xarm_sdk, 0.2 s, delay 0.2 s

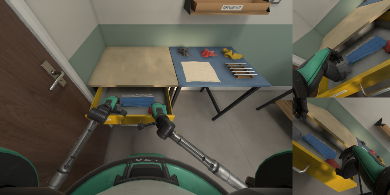R 391 -49 808, 30 3 -95, 95 8 30, 33, tips 15 23 124, 21 71 125, 4 72 125, -13 70 121, -27 73 109. L 429 185 813, 22 -1 -97, -97 0 -22, 40, tips 15 -20 124, 22 -74 125, 4 -74 126, -13 -75 122, -27 -76 109. Base. Head 0 50. Camera 104 0 1354, 59 0 -81, 0 -100 0
right.set_servo_cartesian([391.1, -48.8, 808.1, 162.4, -0.6, 94.7])
right.set_gripper_position(296)
right.move_thumb(15.3, 23.2, 124.1)
right.move_index(21.1, 71.4, 125.1)
right.move_middle(3.9, 71.8, 125.1)
right.move_ring(-12.7, 69.8, 121.4)
right.move_little(-27.3, 73.0, 109.5)
left.set_servo_cartesian([429.1, 185.5, 813.0, -167.1, -0.4, -89.9])
left.set_gripper_position(350)
left.move_thumb(15.0, -19.7, 124.3)
left.move_index(21.5, -74.1, 125.3)
left.move_middle(4.0, -74.3, 125.6)
left.move_ring(-12.7, -74.8, 121.6)
left.move_little(-27.0, -76.5, 109.3)
base.move(0.0, 0.0, 0.0)
head.move(0.1, 50.0)

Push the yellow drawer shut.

right.set_servo_cartesian([353.7, -67.9, 798.1, 157.6, -0.9, 100.2])
right.set_gripper_position(189)
right.move_thumb(15.5, 28.5, 124.1)
right.move_index(21.0, 64.4, 125.1)
right.move_middle(3.9, 63.2, 125.1)
right.move_ring(-12.7, 61.3, 121.8)
right.move_little(-27.4, 64.4, 109.5)
left.set_servo_cartesian([429.1, 185.7, 813.1, -167.1, -0.4, -89.9])
left.set_gripper_position(349)
left.move_thumb(15.1, -19.4, 124.3)
left.move_ring(-12.7, -74.9, 121.6)
left.move_little(-27.1, -76.6, 109.3)
